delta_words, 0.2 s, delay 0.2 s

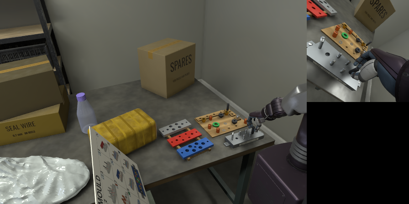R 435 683 830, 1 100 3, -34 -3 94, 18, tips 13 24 104, 20 55 105, 5 55 106, -9 34 55, -18 33 50. Base. Camera 741, -4 52 85, 100 7 0

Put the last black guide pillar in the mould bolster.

R left 14 up 26 away 56 cw 4 open 1t500499500i500500500m500500500r500500500l500500500 B500500500
